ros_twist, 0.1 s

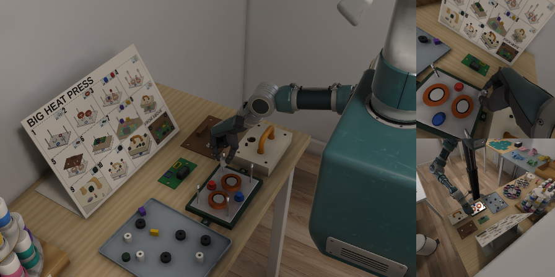R 462 -356 65, -10 21 -97, 99 -4 -11, 4, tips 16 34 124, 16 61 124, 7 45 63, -10 42 56, -22 41 51. Base. Camera 27 541 1024, 35 -66 -66, -88 -47 -1

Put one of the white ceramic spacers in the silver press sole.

twist: {linear: {x: -0.003, y: 0.006, z: -0.055}, angular: {x: 0.00, y: 0.00, z: 0.00}}
gripper: {position: 0.000}
thumb: {thumb_x: 0.000, thumb_y: 0.000, thumb_z: 0.000}
index: {index_x: 0.000, index_y: 0.000, index_z: 0.000}
middle: {middle_x: 0.000, middle_y: 0.000, middle_z: 0.000}
ring: {ring_x: 0.000, ring_y: 0.000, ring_z: 0.000}
little: {little_x: 0.000, little_y: 0.000, little_z: 0.000}
cmd_vel: {linear: {x: 0.000, y: 0.000}, angular: {z: 0.00}}
